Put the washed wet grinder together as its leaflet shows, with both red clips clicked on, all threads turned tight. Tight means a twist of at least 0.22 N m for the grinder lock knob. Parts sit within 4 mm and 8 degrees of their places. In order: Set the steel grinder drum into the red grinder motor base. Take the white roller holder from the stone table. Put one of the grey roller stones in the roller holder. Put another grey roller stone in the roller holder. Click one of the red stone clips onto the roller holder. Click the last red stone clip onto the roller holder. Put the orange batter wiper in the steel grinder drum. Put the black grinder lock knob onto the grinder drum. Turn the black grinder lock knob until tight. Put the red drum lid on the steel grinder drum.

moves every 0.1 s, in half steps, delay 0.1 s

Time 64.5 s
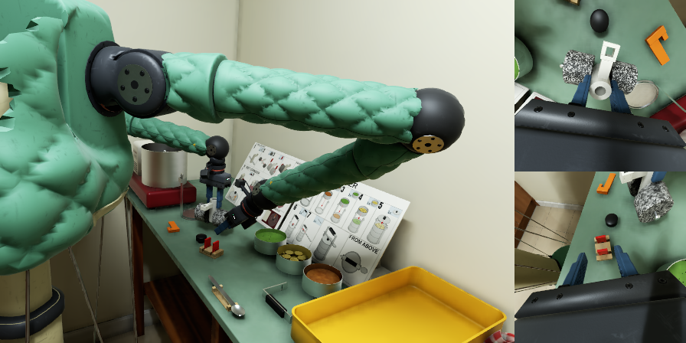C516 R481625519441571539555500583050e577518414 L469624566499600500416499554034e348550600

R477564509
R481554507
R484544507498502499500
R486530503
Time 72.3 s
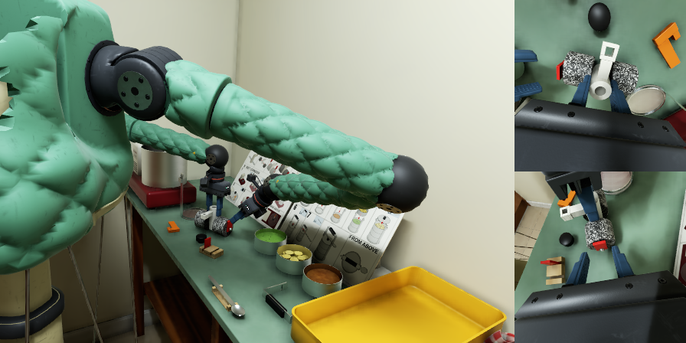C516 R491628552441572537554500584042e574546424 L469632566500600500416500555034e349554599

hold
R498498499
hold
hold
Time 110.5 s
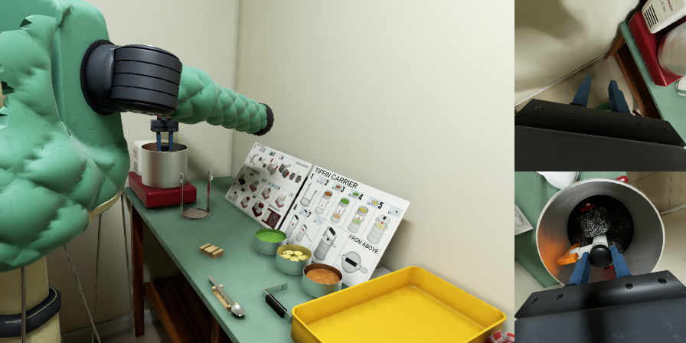C516 R405592640501600499404500472036e503541560 L318579610507591540599500483032e204518527

R500500496500610500500
R502500497502608501500
R502500497502608501500e478534501
R502500497500608500500
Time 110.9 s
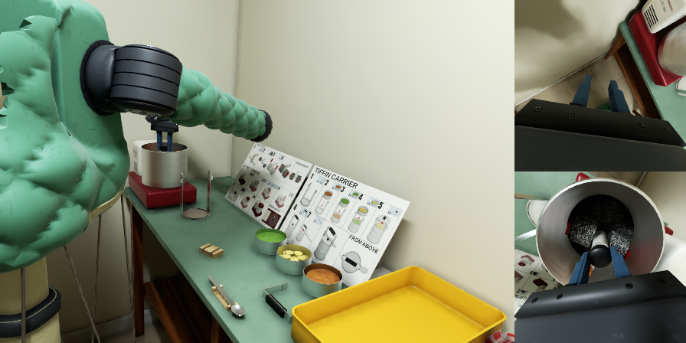C516 R405592640500600500414500551036e502547559 L317579610507591540599500483032e204518527

R502500497500606500500
R502500497500608500500
R502500497500608500500e479536496
R502500497500610500500
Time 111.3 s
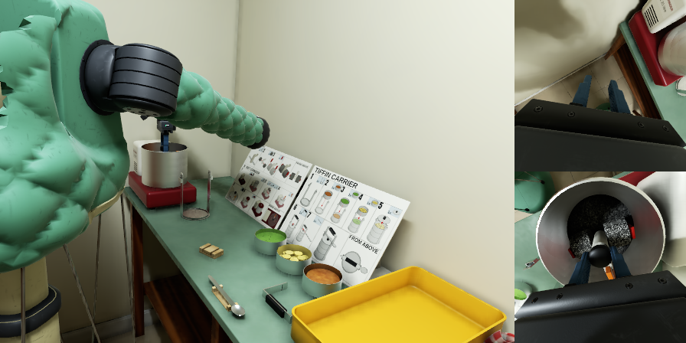C516 R405592640500600500476500597036e500553558 L317579610507591540599500483032e204518527

R502500497500610500500
R502500497500610500500e473538497
R502500497501608498500
R502500497501608498500
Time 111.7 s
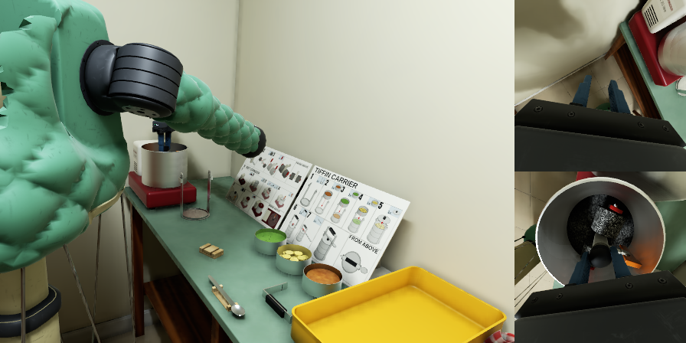C516 R405592640500600500554500584036e497560556 L318579610507591540599500483032e204518527

R503500495503610499500e468542494
R503500495503608499500
R503500495500608500500
R503500495500608500500
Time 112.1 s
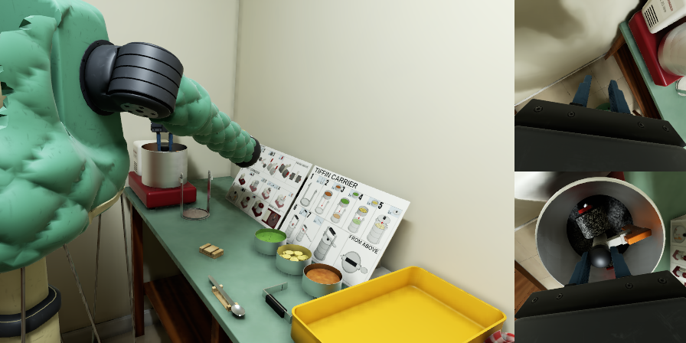C516 R405592641500600501598500519036e493569554 L318579610507591540599500483032e204518527

R503500495500608500500e457542494
R503500495500610500500
R503500495500608500500
R502502494500610500500e450544492
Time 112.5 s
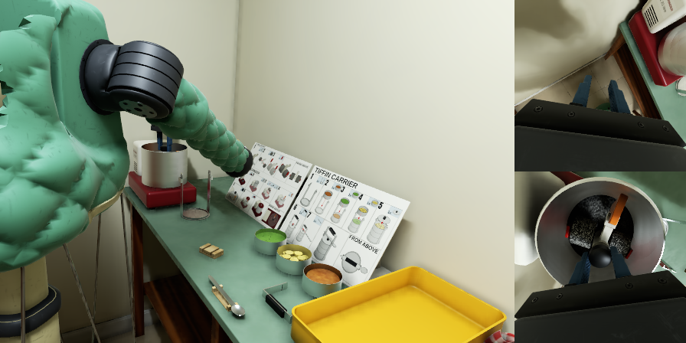C516 R405592641501600501582500442036e486577551 L317579610507591540599500483032e204518528

R502502494500608500500
R502502494500608500500e455534493
R502502494501608503500e471516498
R502502494502604501500e485502502
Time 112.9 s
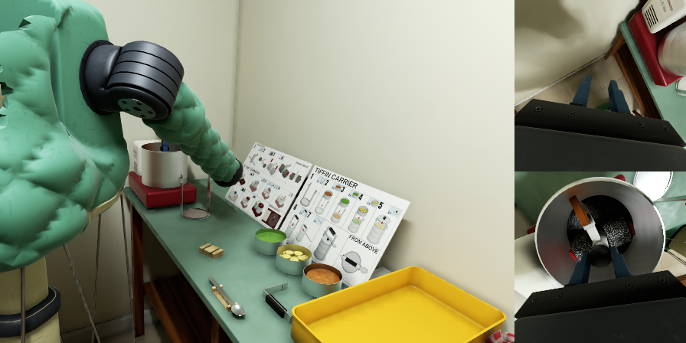C516 R405592640501600500515500401036e479585549 L318579610507591540599500483032e204518528

R503502495500592500500e491496506
R503500495500558500500
R503500495500520500500
hold
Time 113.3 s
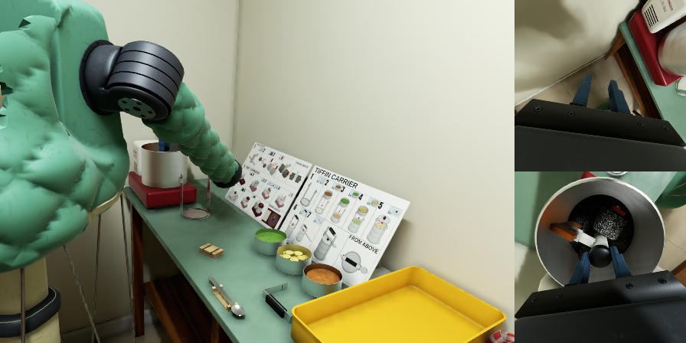C516 R405593640501600500471500404036e479585549 L318579610507591540599500483032e204518528

hold
R502500494500500500511
hold
hold
hold
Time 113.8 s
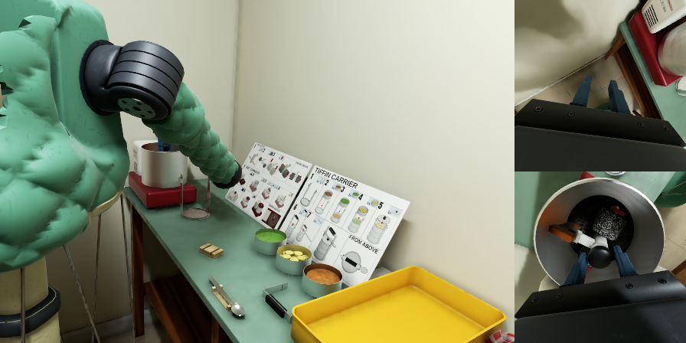C516 R405593640501600500471500404047e479586549 L318579610507591540599500483032e204518528

R501496498500492500500e501480513
R498496499500456500500e548430528
R501496498500416500500e585380542
R508496498500394500500e568392535
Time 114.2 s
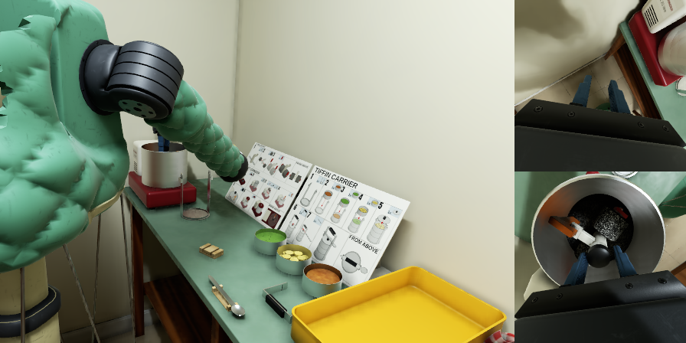C516 R404593640502600500503500400047e490572553 L317579610507591540599500483032e204518528

R507496497499388502500 L502496497
R499496497499390502500
R499494497499392502500
R500496496499390502500
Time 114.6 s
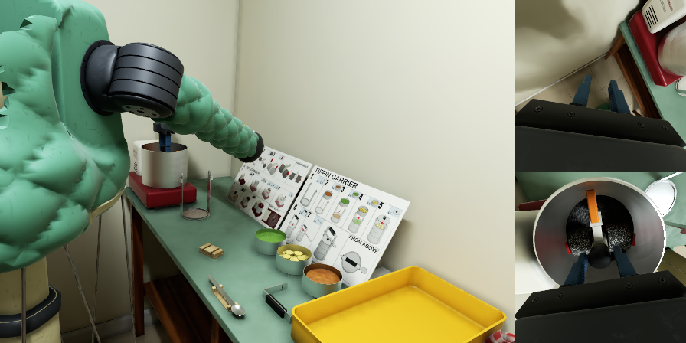C516 R405593640501600500576499435047e497560556 L318579610507591540599500483032e204518527

R502496497500390500500
R504496498500390500500
R501496498499390502500
R501496498499392502500
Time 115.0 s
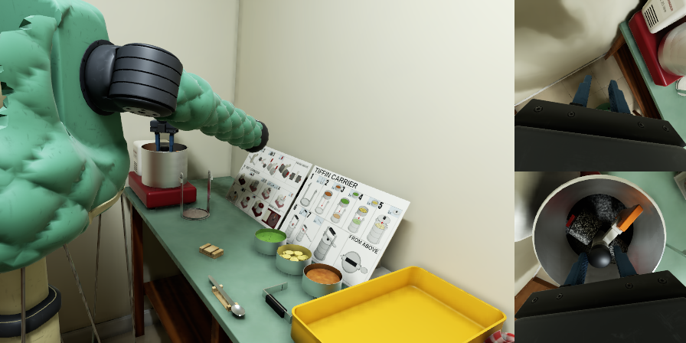C516 R405593640501600500599499511047e500552558 L317579610507591540599500483032e204518527

R502496497500388500500e496478510
R500496496500390500500
R500496496499390502500
R501496498499388502500
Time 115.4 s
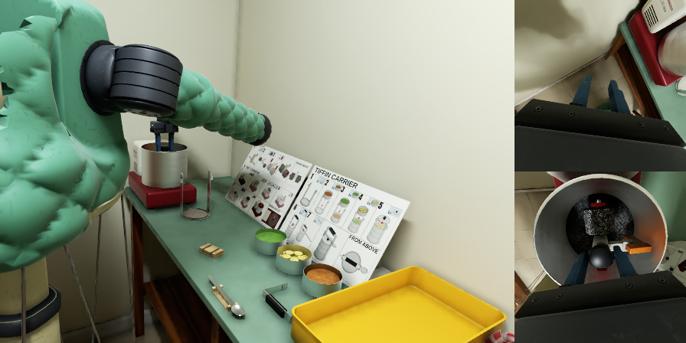C516 R405593640500600500558500582047e502546559 L317579610507591540599500483032e204518527

R501496498500390500500
R502496497500390500500
R502496497499390502500
R502498497499392502500
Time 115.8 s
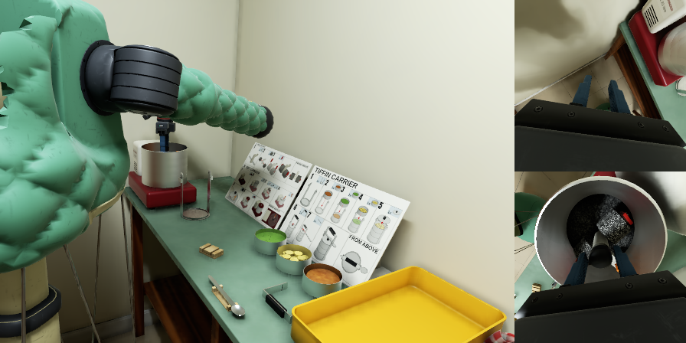C516 R405593640500600500480500598047e503540560 L317579610507591540599500483032e204518527

R502496497500390500500
R502496497500388500500e487488509
R502496497500390500500
R502498497500390500500
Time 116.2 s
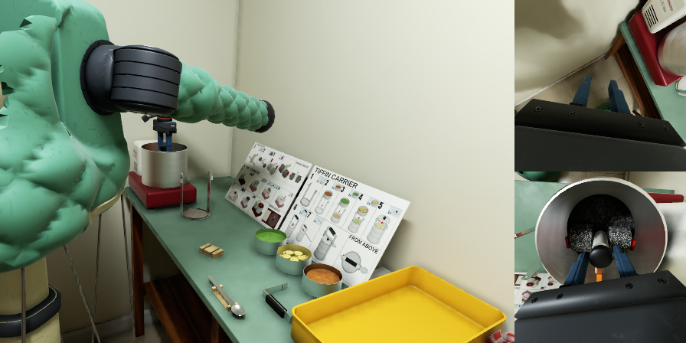C516 R405593640500600500414500551047e504536561 L317579610507591540599500483032e204518527

R501496498500390500500
R501496498499396502500
R502496497500406500460
R502498497500442500460
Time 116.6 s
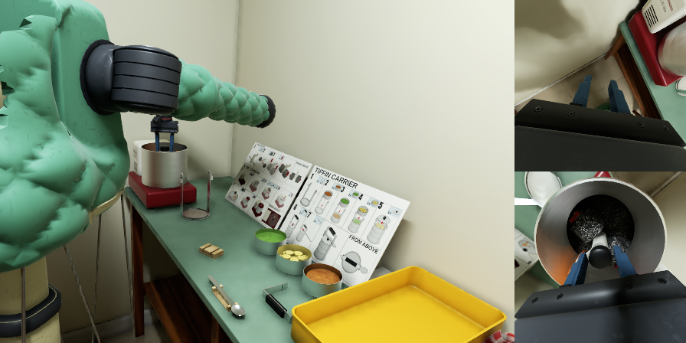C516 R405593640500600500403500476047e504532561 L317579610507591540599500483032e204518527

R499496497500480500460
R500496496500498500463
R502496497500508500500
R502496497500544500500
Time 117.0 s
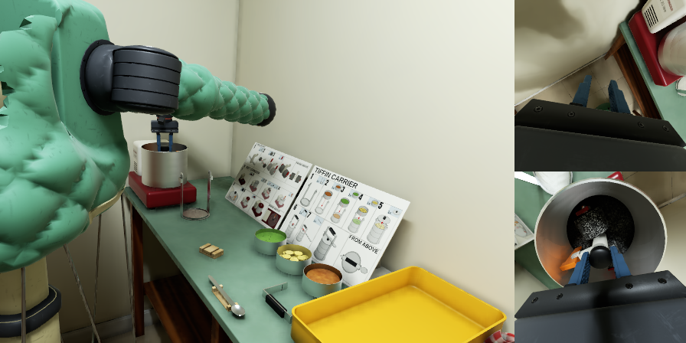C516 R405593640500600500405500469036e504532561 L317579610507591540599500483032e204518527

R502496497500584500500
R502496497500602500500e485528502
R502496497500606500500
R502496497500608500500
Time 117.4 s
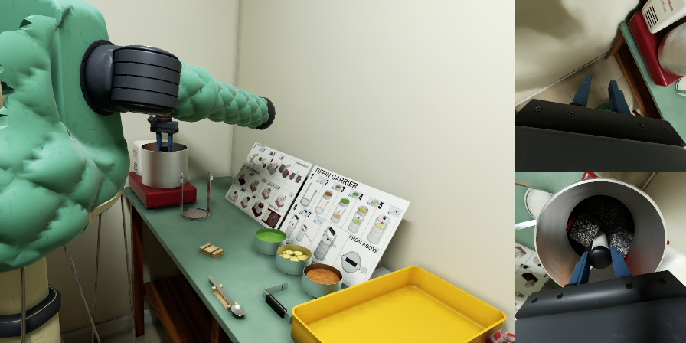C516 R404593640500600499407500537036e504536561 L317579610507591540599500483032e204518527

R502498497502610501500
R502498497503608499500
R504498498500608500500
R502498497500606500500
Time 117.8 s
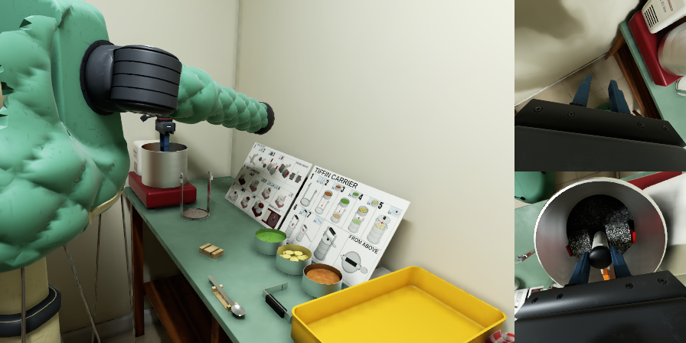C516 R404593640500600500463500593036e504540560 L317579610507591540599500483032e204518527

R505498496500610500500
R505498496500610500500e481532500
R503498495500608500500
R503498495500610500500
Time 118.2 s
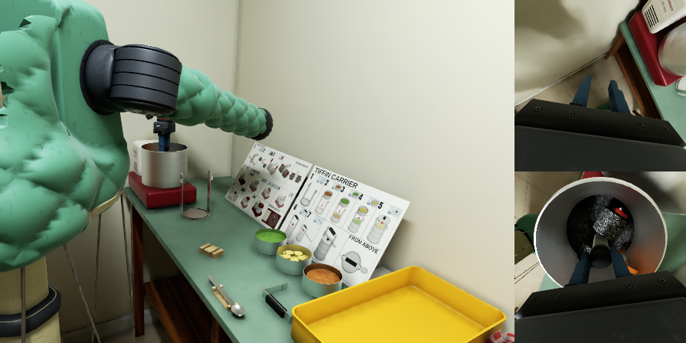C516 R404593641500600500542500591036e502545559 L317579610507591540599500483032e204518527

R503498495500610500500
R504498493500606500500
R504498493500608500500e477534500
R504498493501606498500e474536500
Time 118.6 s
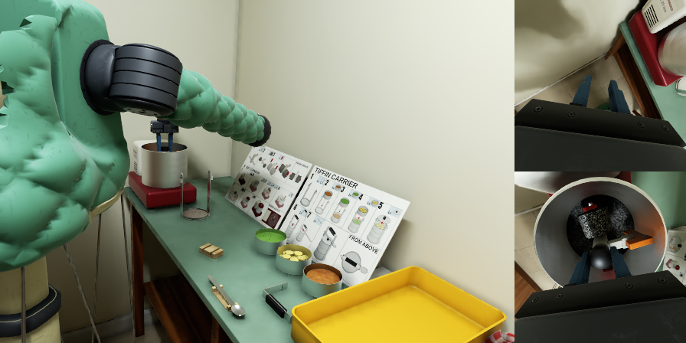C516 R404593641500600500595500532036e501551558 L317579610507591540599500483032e204518527

R503498492500608500500
R503498492500610500500
R502498494500608500500
R502498494500606500500
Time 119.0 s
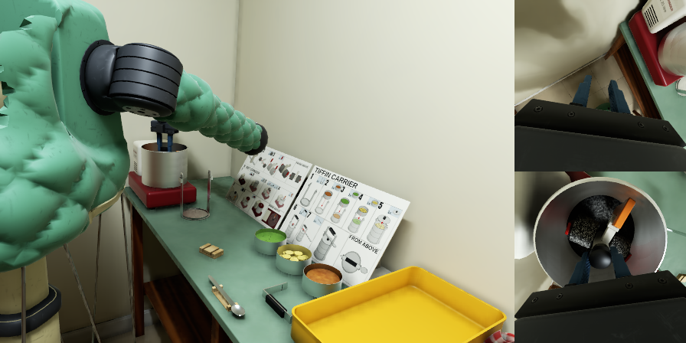C516 R405593641500600501588500453036e499558556 L318579610507591540599500483032e204518527

R502498494500606500500
R502498494500608500500
R502498494500608500500e463544495
R502498494500610500500
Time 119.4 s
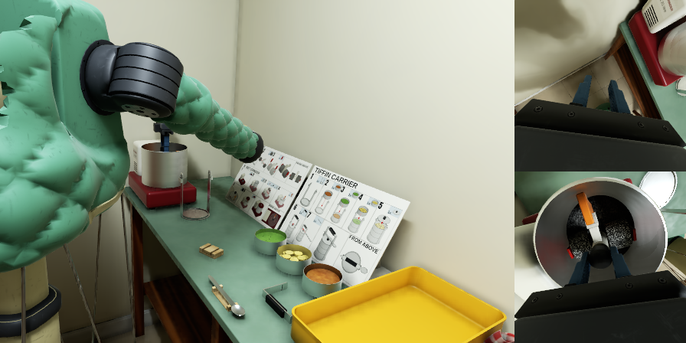C516 R405594641501600501527500404036e494566555 L317579610507591540599500483032e204518527

R499498494499606502500
R499498494499604502500
R500498496500588500500
R500498496500554500500
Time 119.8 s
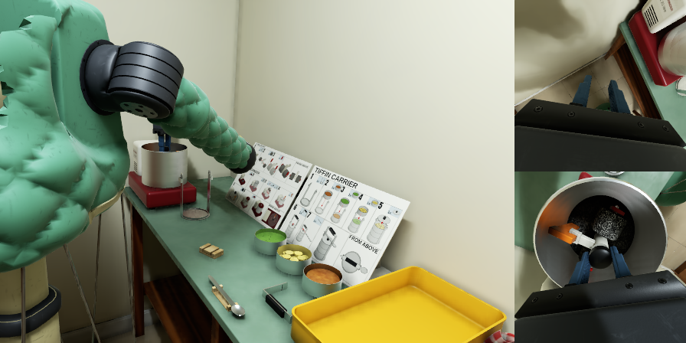C516 R405594640501600500454500411036e489574553 L318579610507591540599500483032e204518527

hold
hold
hold
R500498496502500501511
hold
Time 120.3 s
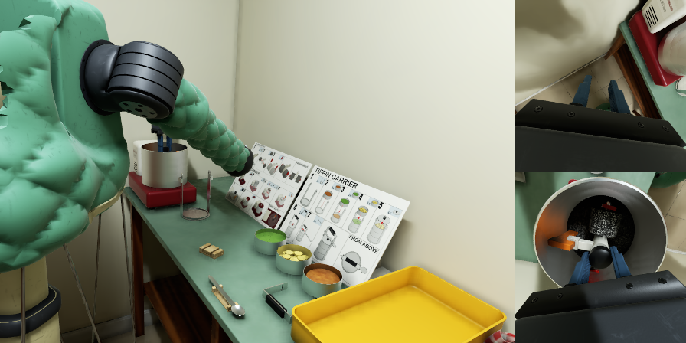C516 R405594640501600500447500415036e488575552 L318579610507591540599500483032e204518527

hold
hold
R501496498500476500500
R501496498500432500500
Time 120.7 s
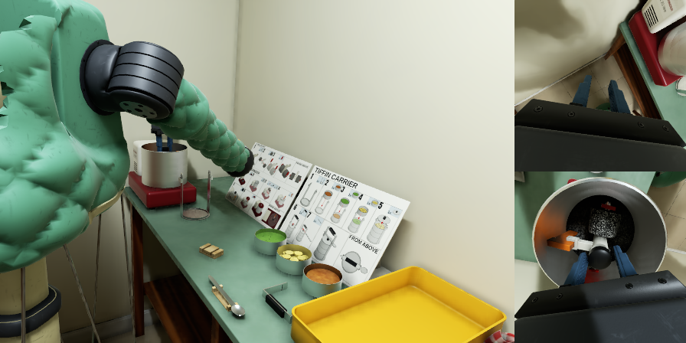C516 R405594640501600500448500414047e489574552 L317579610507591540599500483032e204518527

R502496497500402500500
R502496497500394500500
R502496497500390500500e508462517
R501496498500390500500
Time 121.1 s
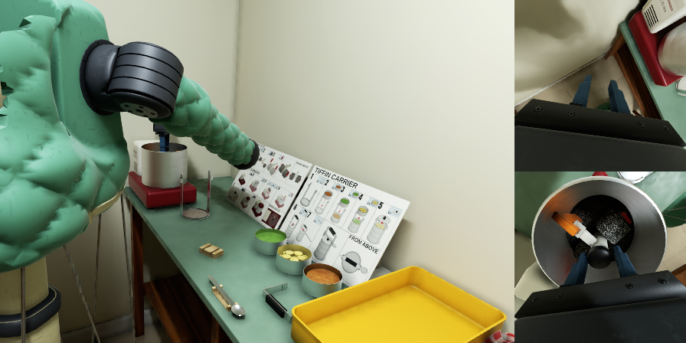C516 R405594640501600501518500402047e495566555 L318579610507591540599500483032e204518527

R501496498499392502500
R501494498500390500500
R502496497500392500500
R502496497500392500500
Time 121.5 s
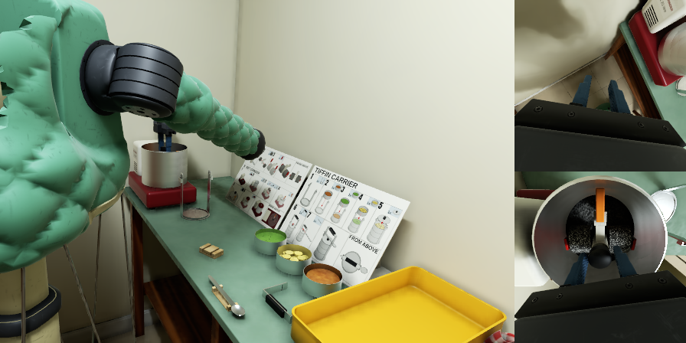C516 R405594640501600501584500445047e499557557 L317579610507591540599500483032e204518527

R502496497499390502500
R502498497500392500500e495478511
R501496498500390500500
R499496497500390500500
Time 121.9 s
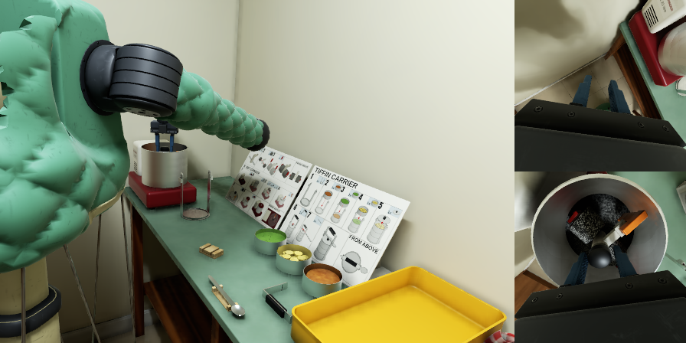C516 R405594640501600501597499524047e501551558 L318579610507591540599500483032e204518527

R500496496500392500500
R502496497500390500500
R502496497499390502500
R504496498499390502500
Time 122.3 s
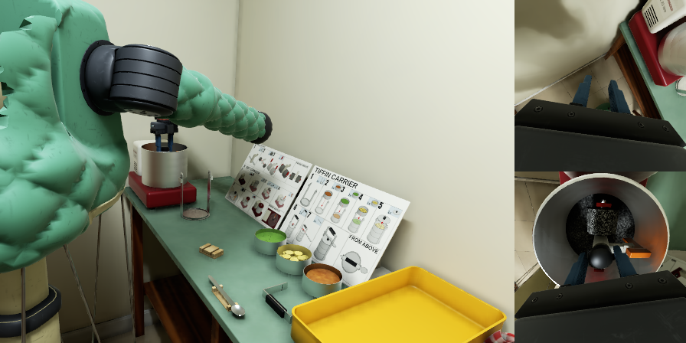C516 R405594640500600501549499587047e503544559 L317579610507591540599500483032e204518527

R502498497500390500500
R501496498500392500500e486486510
R499496497500390500500
R500498496500392500500
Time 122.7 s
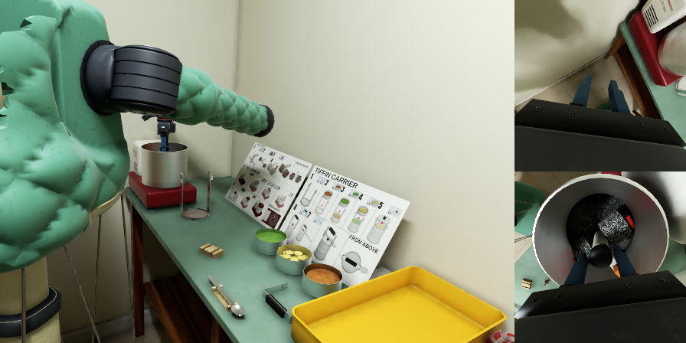C516 R405594640500600500469500595047e504540560 L318579610507591540599500483032e204518527

R502496497500392500500
R502494497500392500500
R502496497500392500500
R502496497500390500500
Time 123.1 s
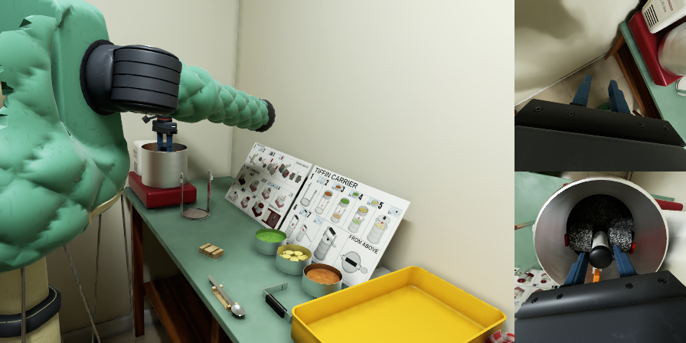C516 R405594640500600500409500542047e504535561 L317579610507591540599500483032e204518527

R502496497498394499500
R502498497498398499500
R501496498500424500460
R501496498500462500460
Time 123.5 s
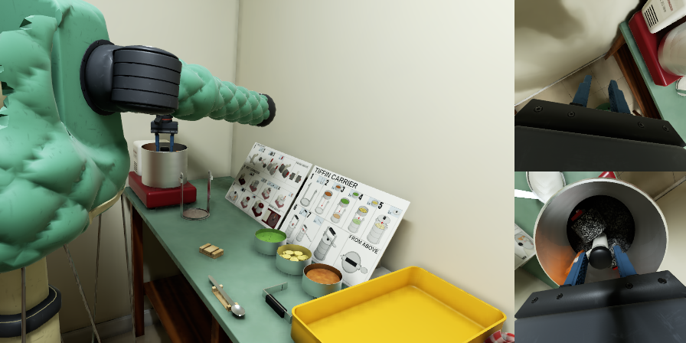C516 R405594640501600499405501468047e504531561 L317579610507591540599500483032e204518527

R502496497500492500460
hold
hold
hold
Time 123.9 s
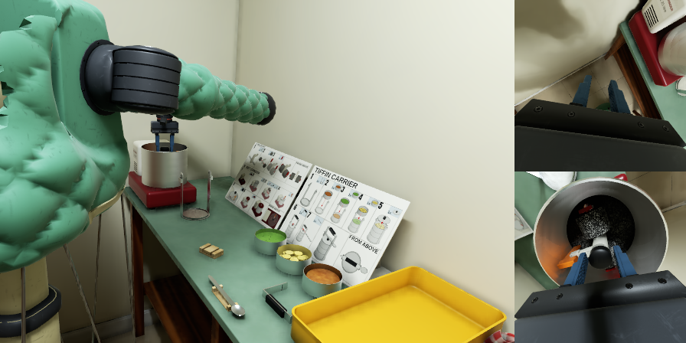C516 R405594640501600500409501460047e504531562 L317579610507591540599500483032e204518527

R499498497500500500460
R501498498500500500490
R501498498500524500490
R501498498500566500490e483524504
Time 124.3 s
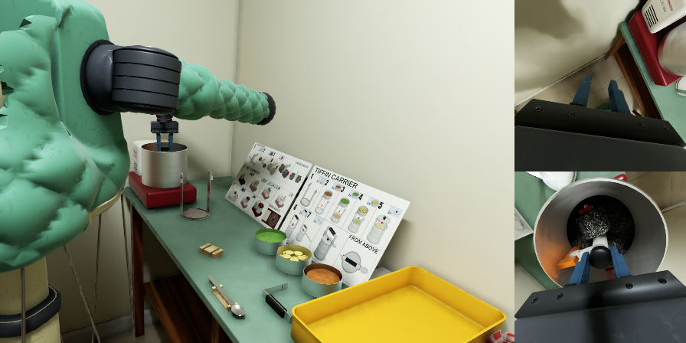C516 R405594640501600499408501461036e504531562 L318579610507591540599500483032e204518527

R501498498502596501500
R501498498502606501500
R502498497502610501500
R502498497502610501500
